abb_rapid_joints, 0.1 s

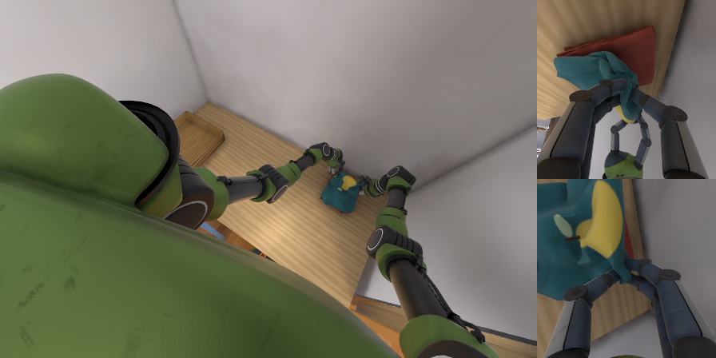R joints 0 33 46 17 -92 -5, 691 -152 147, 46 28 -84, 89 -12 45, 0, tips 0 -12 144, 12 6 146, -12 2 146. L joints -12 31 43 50 -31 150, 691 -20 147, 3 -48 -88, 95 -27 18, 2, tips 0 11 144, 12 -8 146, -12 -8 146. Torso joints 821. Base. Camera 89 34 1007, 38 25 -89, 55 -84 0
T_ROB_R: MoveAbsJ [0.1,33.3,45.8,16.6,-91.7,-4.8], vmax, fine, tool0;
T_ROB_R: g_MoveTo 0.0;
T_ROB_R: Set_thumb [0.0,-11.9,143.6];
T_ROB_R: Set_index [11.5,5.7,146.4];
T_ROB_R: Set_middle [-11.5,2.5,146.1];
T_ROB_L: MoveAbsJ [-12.0,31.3,42.7,50.1,-31.1,150.0], vmax, fine, tool0;
T_ROB_L: g_MoveTo 1.7;
T_ROB_L: Set_thumb [0.0,11.0,144.2];
T_ROB_L: Set_index [11.5,-7.9,146.0];
T_ROB_L: Set_middle [-11.5,-7.9,145.8];
Set_torso [821.4];
Set_base [0.0,0.0,0.0];

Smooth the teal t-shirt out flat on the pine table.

T_ROB_R: MoveAbsJ [-0.9,34.1,43.9,13.9,-90.2,-3.6], vmax, fine, tool0;
T_ROB_R: Set_thumb [0.0,8.6,133.0];
T_ROB_R: Set_index [11.5,-12.7,136.8];
T_ROB_R: Set_middle [-11.5,-14.4,136.9];
T_ROB_L: MoveAbsJ [-12.3,32.7,39.6,52.1,-30.5,144.1], vmax, fine, tool0;
T_ROB_L: g_MoveTo 0.0;
T_ROB_L: Set_thumb [0.0,-9.7,133.6];
T_ROB_L: Set_index [11.5,9.1,138.2];
T_ROB_L: Set_middle [-11.5,8.2,138.1];
Set_base [-0.2,0.2,0.0];
